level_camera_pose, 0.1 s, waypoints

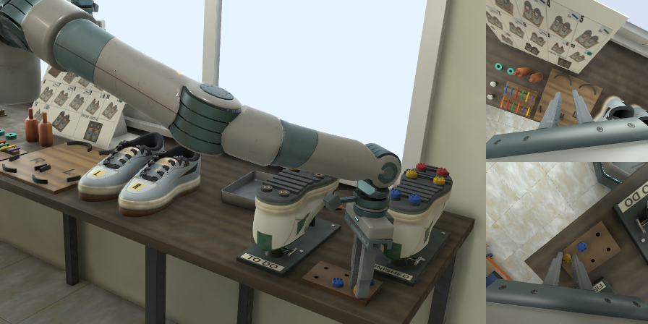R 266 612 1015, 0 100 0, -18 0 98, 24. L -478 377 1819, 0 100 -1, 100 0 -4, 28. Base. Camera 637, 2 33 94, 100 -6 0
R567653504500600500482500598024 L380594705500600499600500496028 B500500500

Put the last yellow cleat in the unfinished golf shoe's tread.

R567653504499600500482500598000 L380594705501600501600499496028
